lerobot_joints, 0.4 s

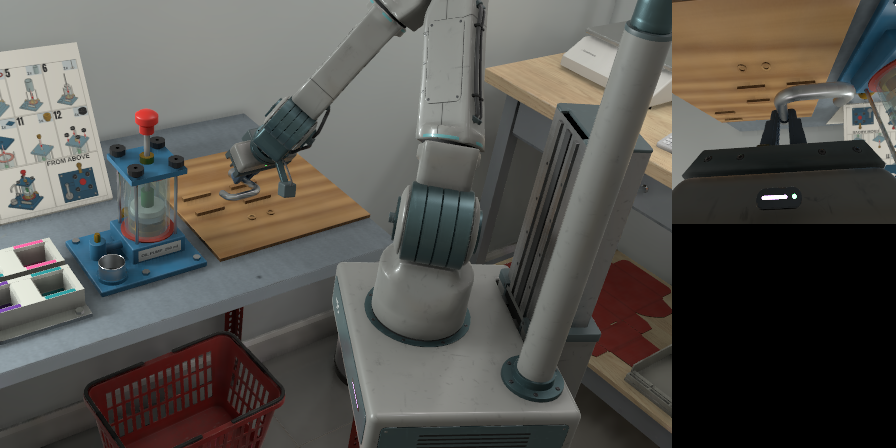R joints -74 -36 -118 141 55 -40 120, 318 -370 957, 29 -55 -78, 88 48 -1, 12. Torso joints 555. Base. Camera 406 967 1750, -17 -82 -55, -99 13 12
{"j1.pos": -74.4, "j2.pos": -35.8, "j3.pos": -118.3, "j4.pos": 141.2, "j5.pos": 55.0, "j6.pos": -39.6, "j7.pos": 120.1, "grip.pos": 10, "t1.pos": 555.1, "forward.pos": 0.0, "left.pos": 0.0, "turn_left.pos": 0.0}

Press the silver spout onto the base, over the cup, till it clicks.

{"j1.pos": -69.1, "j2.pos": -23.3, "j3.pos": -113.5, "j4.pos": 133.4, "j5.pos": 101.9, "j6.pos": -26.8, "j7.pos": 79.8, "grip.pos": 0, "t1.pos": 555.0, "forward.pos": 0.0, "left.pos": 0.0, "turn_left.pos": 0.0}
